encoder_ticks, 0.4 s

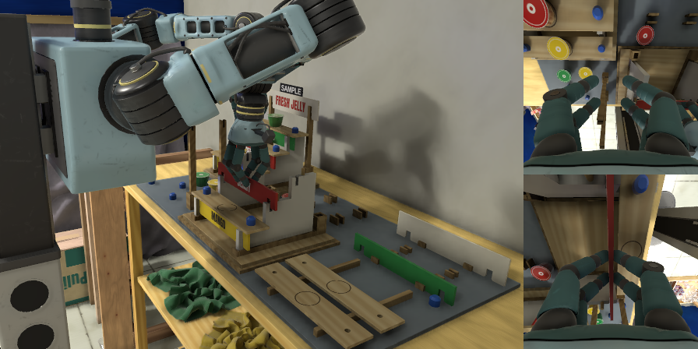R joints 119 20 -116 116 -67 65 85, 348 -27 143, -6 1 -100, -100 2 6, 0, tips 19 -7 130, 19 8 130, -19 8 131, -19 -7 130. L joints 111 41 -99 101 -73 92 -32, 463 150 240, 0 0 -100, -1 -100 0, 30, tips 19 23 131, 19 -23 131, -19 -23 131, -19 23 131. Torso joints 674. Base. Camera -164 -862 477, 53 79 -31, 84 -55 3
3406,2278,725,3370,1289,2791,3012,0,19,-7,130,19,8,130,-19,8,131,-19,-7,130,3316,2518,926,3197,1217,3099,1687,30,19,23,131,19,-23,131,-19,-23,131,-19,23,131,674,0,0,2048

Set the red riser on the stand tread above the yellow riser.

3377,2263,696,3370,1250,2756,3027,1,19,13,119,19,-26,105,-19,-27,105,-19,27,104,3316,2518,926,3197,1217,3099,1687,30,19,23,131,19,-23,131,-19,-23,131,-19,23,131,674,0,0,2048
